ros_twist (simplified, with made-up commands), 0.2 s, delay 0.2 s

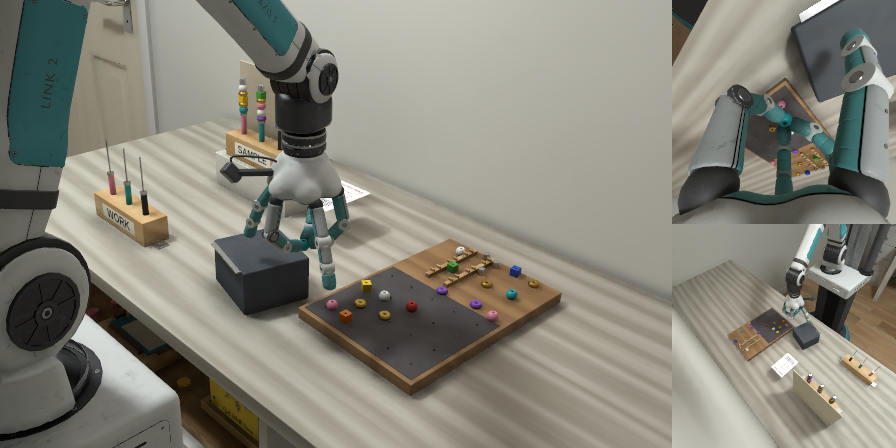R 497 88 124, 1 -1 -100, 100 -8 1, 11, tips 0 -13 132, 90 -29 145, 9 11 132, -8 11 132, -94 -31 143. Base. Camera -111 -566 622, 64 62 -46, 71 -70 3

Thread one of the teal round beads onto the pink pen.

twist: {linear: {x: -0.045, y: 0.266, z: 0.045}, angular: {x: 0.00, y: -0.02, z: 0.03}}
gripper: {position: 0.000}
thumb: {thumb_x: 0.000, thumb_y: 0.000, thumb_z: 0.000}
index: {index_x: 0.000, index_y: 0.000, index_z: 0.000}
middle: {middle_x: 0.000, middle_y: 0.000, middle_z: 0.000}
ring: {ring_x: 0.000, ring_y: 0.000, ring_z: 0.000}
little: {little_x: 0.000, little_y: 0.000, little_z: 0.000}
cmd_vel: {linear: {x: 0.000, y: 0.000}, angular: {z: 0.00}}
